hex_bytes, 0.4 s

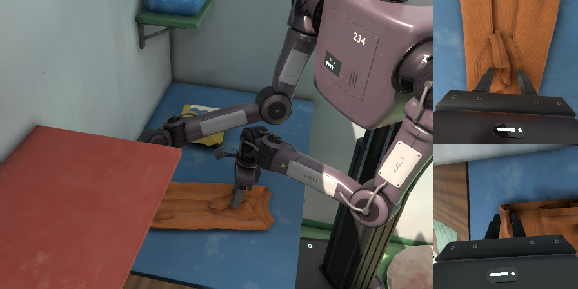R -217 952 852, -28 82 -49, -1 51 86, 22. L 77 950 910, -21 97 -12, 3 13 99, 49. Base. Camera 987, 1 64 77, 100 -2 0

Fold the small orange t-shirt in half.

8037AC7E357E80773B9008597B07D36A37F17B37EB800800800
